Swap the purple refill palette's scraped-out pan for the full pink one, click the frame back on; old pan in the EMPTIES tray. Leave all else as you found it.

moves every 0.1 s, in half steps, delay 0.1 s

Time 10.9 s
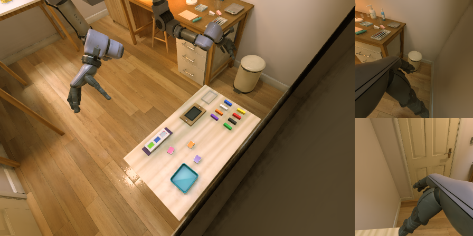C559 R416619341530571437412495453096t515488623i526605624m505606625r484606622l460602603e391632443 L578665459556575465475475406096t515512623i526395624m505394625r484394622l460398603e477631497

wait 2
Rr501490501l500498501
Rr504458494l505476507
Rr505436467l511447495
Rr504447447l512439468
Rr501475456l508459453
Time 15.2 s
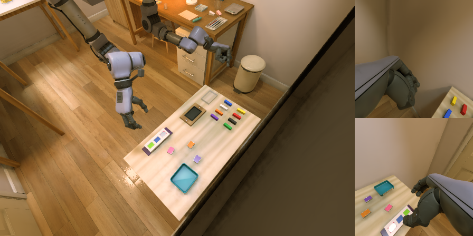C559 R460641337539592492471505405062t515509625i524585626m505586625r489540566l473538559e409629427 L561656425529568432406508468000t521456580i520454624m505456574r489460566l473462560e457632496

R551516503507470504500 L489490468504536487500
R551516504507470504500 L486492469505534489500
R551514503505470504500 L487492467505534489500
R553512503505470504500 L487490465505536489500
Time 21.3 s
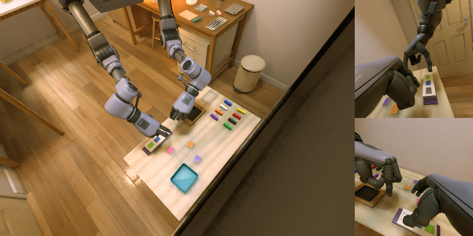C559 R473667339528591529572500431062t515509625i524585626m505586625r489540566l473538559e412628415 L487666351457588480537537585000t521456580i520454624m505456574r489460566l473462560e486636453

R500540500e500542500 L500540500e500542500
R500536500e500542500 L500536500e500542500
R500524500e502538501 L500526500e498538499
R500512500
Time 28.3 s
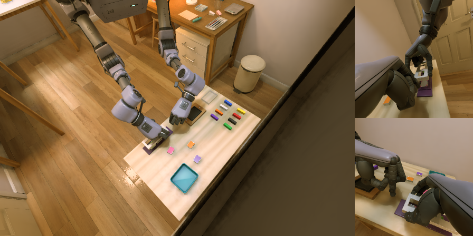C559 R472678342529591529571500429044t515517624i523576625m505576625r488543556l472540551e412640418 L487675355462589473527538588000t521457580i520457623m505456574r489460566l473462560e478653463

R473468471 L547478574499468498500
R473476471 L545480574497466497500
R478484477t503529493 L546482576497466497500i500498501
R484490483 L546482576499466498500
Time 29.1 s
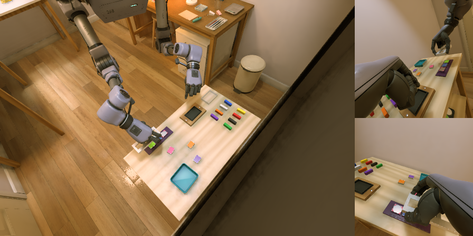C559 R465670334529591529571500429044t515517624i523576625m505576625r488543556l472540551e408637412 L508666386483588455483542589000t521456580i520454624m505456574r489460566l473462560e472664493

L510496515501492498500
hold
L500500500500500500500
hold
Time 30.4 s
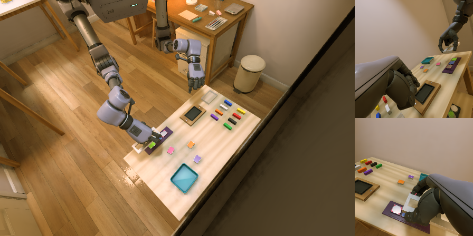C559 R465670334529591529571500429044t515517624i523576625m505576625r488543556l472540551e408637411 L510665390486588454479542588000t521456580i520454624m505456574r489460566l473462560e471665494

Lt498510532i503469505
Lt495537543i504457503
Lt495554533i504459499
Lt496547513i503466495
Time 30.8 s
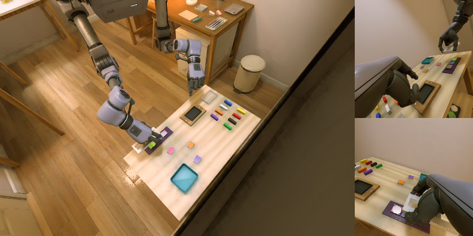C559 R465670334529591529571500429044t515517624i523576625m505576625r488543556l472540551e408637411 L510665390486588454479542588035t517485624i524414629m505456574r489460566l473462560e471665494

Lt499525500
Lt499510498
hold
hold
Lt500501500
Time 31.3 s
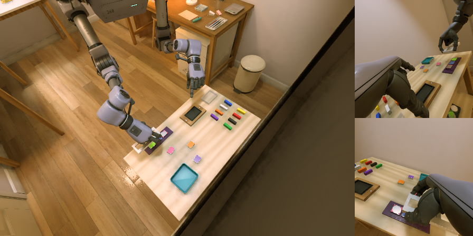C559 R465670334529591529571500429044t515517624i523576625m505576625r488543556l472540551e408637411 L510665390486588454479542588071t515512623i526397625m505456574r489460566l473462560e471665494

hold
B503498496
B509493484
B516486469
B524479454
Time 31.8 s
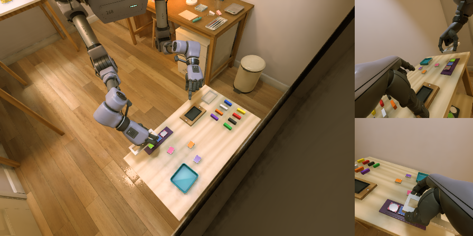C559 R457670328530591528567500426044t515517624i523576625m505576625r488543556l472540551e403637408 L505665382484588455483542589071t515512623i526397625m505456574r489460566l473462560e470665488

B530474442
R497498495 B534470434
B536468430
B537467429
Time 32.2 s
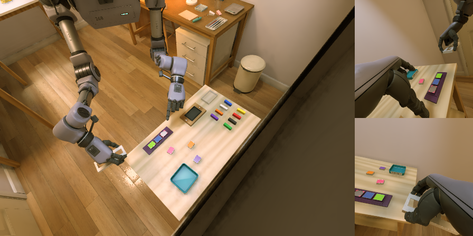C559 R417670306535591522552500415044t515517624i523576625m505576625r488543556l472540551e379637395 L474665350476588459500542591071t515512623i526397625m505456574r489460566l473462560e460665461

B534469433
B530473440
B525478450
B519484464
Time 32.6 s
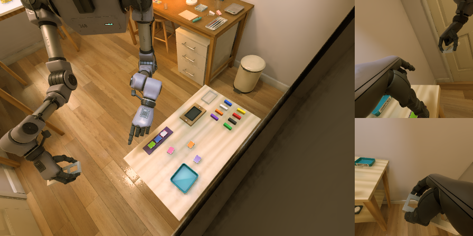C559 R375669293538591515536500407044t515517624i523576625m505576625r488543556l472540551e355637388 L440665326469588464516542589071t515512623i526397625m505456574r489460566l473462560e447664438

B511490478
hold
hold
hold
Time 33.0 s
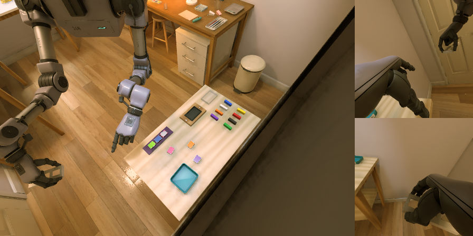C559 R367670292539591514532500405044t515517624i523576625m505576625r488543556l472540551e350636387 L432665322468588465520542588071t515512623i526397625m505456574r489460566l473462560e443665433

hold
hold
hold
hold
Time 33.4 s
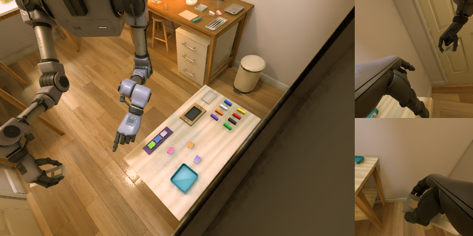C559 R367670292539591513532500405044t515517624i523576625m505576625r488543556l472540551e350636387 L433665322468588465520542588071t515512623i526397625m505456574r489460566l473462560e444665433

hold
L516508509505486506500t500498501i500503501
L534516518510474509500t500494501i499506500
L541518523512470510500t500491501i499509500
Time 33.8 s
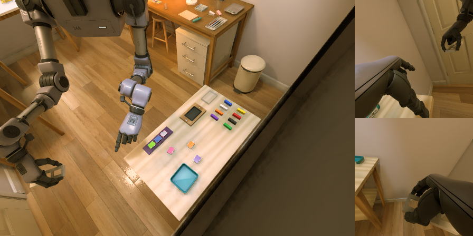C559 R367670292539591513532500405044t515517624i523576625m505576625r488543556l472540551e350636387 L435666323468588465513541591069t515511623i526398626m505456574r489460566l473462560e444665435

L542518521512468510500t500490501i499510500
Rt504530493i499485497 L541518518509468511500t500489499i499510496
L540518520511468512500t500489494i499510492
L540518520512468510500t500489489i499510487
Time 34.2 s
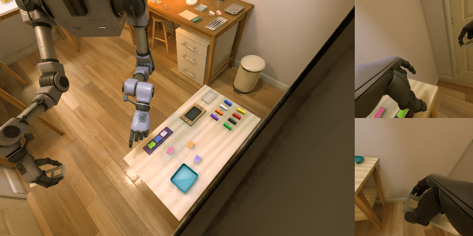C559 R367670292539591513532500405044t515516624i523576625m505576625r488543556l472540551e350636387 L445670328468588465485532594046t515496623i524414622m505456574r489460566l473462560e446665442

L539518518512468510500t500490486i499509487
L537518517512468510500t500490489i499510492
L538518519512468510500t500490494i500504497
L538518519512468510500t500496497i500504499
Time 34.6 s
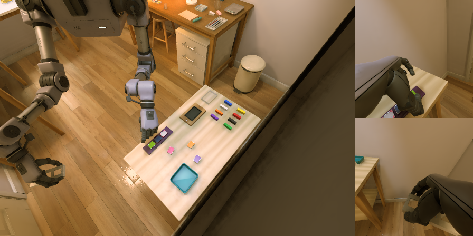C559 R367670292539591513532500405044t516516624i523576625m505575625r488543556l472540551e350636387 L453674332470589466461521590027t515483609i523426610m505456574r489460566l473462560e448666446

L540518520512468510500t500497499i500504499
L538518519510468509500t500498499i500502499
L538518519512468510500t501492499i500506498m500500498r500500498l500500499
L538518519511470512500t500498500i500501500m500500501r500499500l500501500
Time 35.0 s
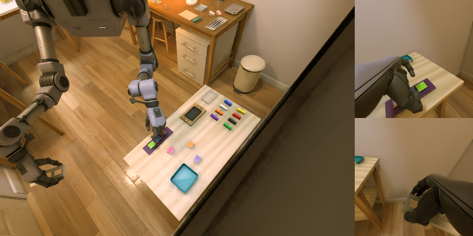C559 R367670292539591513532500405044t516516624i523576625m505575625r488543556l472540551e350636387 L462678336471589466439510579021t516478608i523429609m505456574r489460566l473462559e452666448

L541518518511468512500t500496500i500505499m500500499r500500499l500500499
L542522521512468510500t499503501i500499501m500500501r500500501l500500501
L538524519512470510500t500499500i500502500l500499500
L531524515508478507500t500502500i500498501l500500501
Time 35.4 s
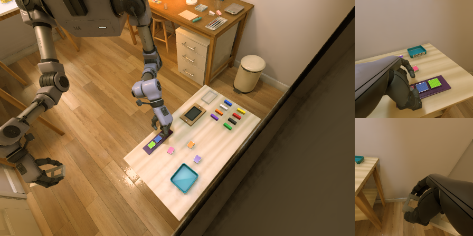C559 R367670292539591513532500405044t516516624i523576625m505575625r488543556l472540551e350636387 L471682340471590467422498563018t515477608i523431609m505456574r489460566l473462559e458665449

L521522508507484504500i500498501
L511516505
hold
L500502500500500500500
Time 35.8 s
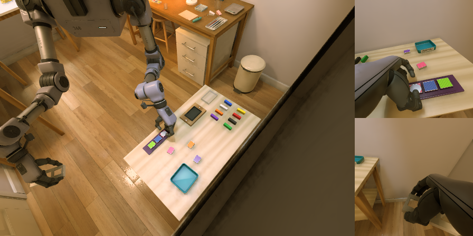C559 R367670292539591513532500405044t516516624i523576625m505575625r488543556l472540551e350636387 L474686342472590468418495557020t516478608i523429610m505456574r489460566l473463560e461665450

Rt502530492i499485497
hold
hold
L500514500
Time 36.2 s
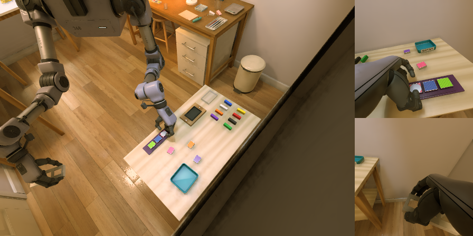C559 R367670292539591513532500405044t515517624i523576625m505576625r488543556l472540551e350636387 L474686341472590468418495557020t516478608i523429610m505456574r489460566l473463560e461665450

L500528500
L499530502
L499524502t500498501i500502500
L500514500t500495501i500505500
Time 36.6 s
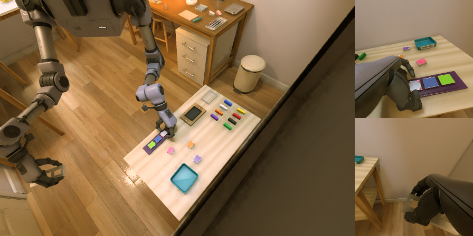C559 R367670292539591513532500405044t515517624i523576625m505576625r488543556l472540551e350636387 L474691342472590468418495557020t516478608i523430610m505456574r489460566l473463560e460665451

L500506500t500492500i499509500
Lt500491500i500505500
Li500505500
Lt500502499i500503498l500500499
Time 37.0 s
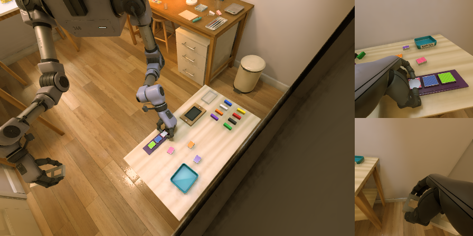C559 R367670292539591513532500405044t515517624i523576625m505576625r488543556l472540551e350636387 L474692342472590467418495557011t516471609i523435611m505456574r489460566l473463560e460665452

Lt500499497i499508496m500500497r500500497l500500497
Lt501495496i499510494
Li499508496m500500497r500500497
Lt501490497i499509496m500500497r500500497l500500498
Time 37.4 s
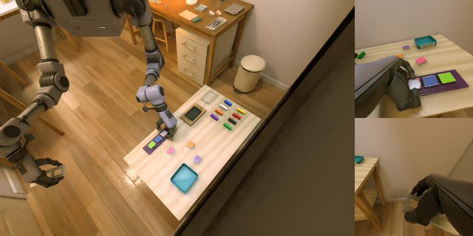C559 R367670292539591513532500405044t515517624i523576625m505576625r488543556l472540551e350636387 L474692342472590468418495557011t515473608i522437609m505456571r489460563l473463557e460665452

Li499510496m500500497l500500498
L500496500m500500497r500500497l500500498
L501478498t502490497m500500497r500500497l500500498
L503458490500504500500
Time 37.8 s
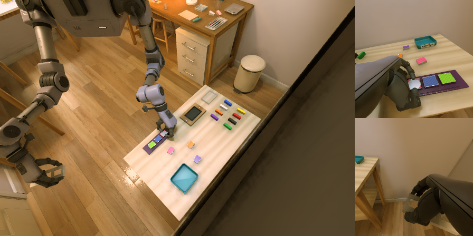C559 R367670292539591513532500405044t515517624i523576625m505576625r488543556l472540551e350636387 L474690342472590467418495557011t515473608i522438610m505456568r489460560l473463555e460665451

L516452465501514496500m500500497r500499497l500499498
L528458439505524491500
L537474423505530489500m500500497l500499498
L539490418505532489500m500499498r500499499
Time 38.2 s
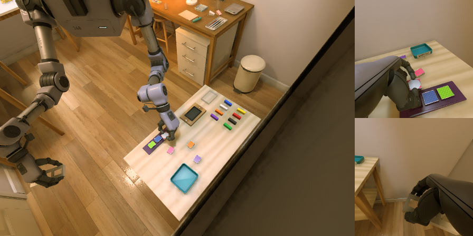C559 R367670292539591513532500405044t515517624i523576625m505576625r488543556l472540551e350637387 L479682330472592474428497569011t515473608i522438610m505456565r488459557l473462553e471664438

L538498419505532489500
L536500419505532489500m500499499r500498499l500499499
L537500417505534489500
L536498419503534488500
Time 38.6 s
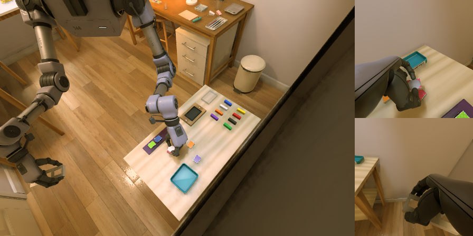C559 R367670292539591513532500405044t515517624i523576625m505576625r488543556l472540551e350637387 L486682313474595485447499585012t515473608i522438610m505455563r488457556l472461551e479658420

L536498419503532488500
L536500419504532487500
L536502419504532487500
L533504422503532488500
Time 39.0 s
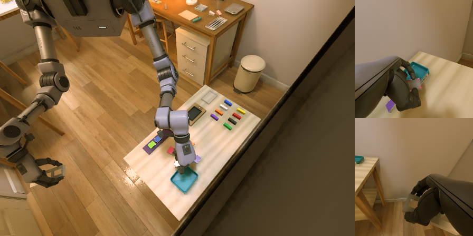C559 R367670292539591513532500405044t515517624i523576625m505576625r488543556l472540551e350637387 L494682295480598494469499595012t515473608i522438610m505455563r488457556l472460551e481649401

L526508441502524492500
L515512463502514494500
L507512483
L502506494499502498500
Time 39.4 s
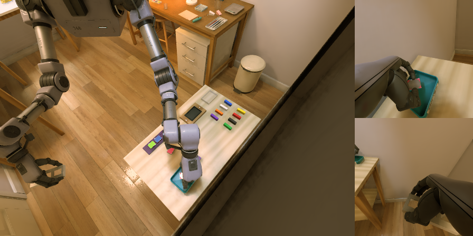C559 R367670292539591513532500405044t515517624i523576625m505576625r488543556l472540551e350637387 L498684286484599498481499598012t515473608i522438610m505455563r488457556l472460551e480641389

hold
hold
hold
L498516499
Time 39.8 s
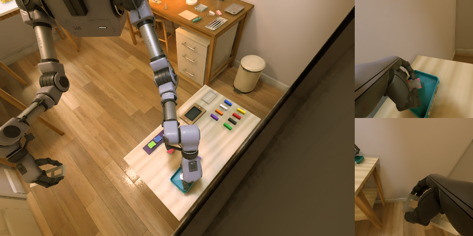C559 R367670292539591513532500405044t515517624i523576625m505576625r488543556l472540551e350636387 L498684286484599497482500598012t515473608i522438610m505455563r488457556l472460551e480641389

L500530500500498500500
L500536500
L500530500t502492497i500508496l500499500
L500518500t501497499i500503499
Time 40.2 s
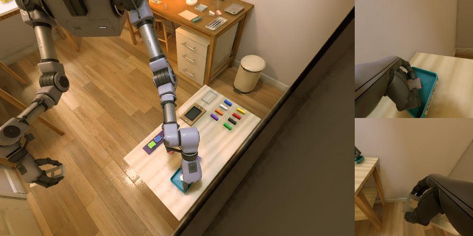C559 R367670292539591513532500405044t515517624i523576625m505576625r488543556l472540551e350636387 L498691286484599498481499598012t515473608i522438610m505455563r488457556l472460551e479642389

L500508500t500501500i500499500l500501500
Ll500501500
Lt500502500i500499500
Li500499500
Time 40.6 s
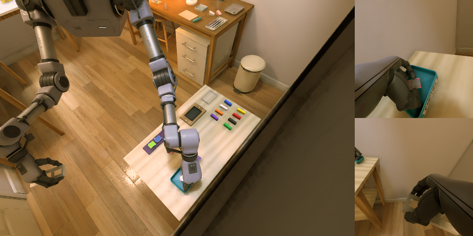C559 R367670292539591513532500405044t515517624i523576625m505576625r488543556l472540551e350636387 L498692286484599497481500598014t515474608i522436610m505455563r488457556l472461551e478642389

Lt500503500i500497500
Lt500504500i500494500m500501503r500501503l500501502
Lt500502500m500501506r500503506l500501505
L500496500r500503506
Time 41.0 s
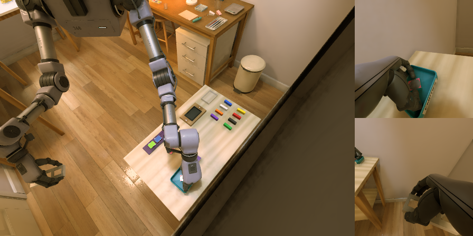C559 R367670292539591513532500405044t515517624i523576625m505576625r488543556l472540551e350636387 L498692286484599497481500598020t515478608i523431610m505456565r488458558l473462553e478642389

L499474504500498500500t500499500m500500506r500502506l500501505
L497452510499492502500m500500506r500500505l500501504
L491454522496480505500
L486470533496470507500r500500502
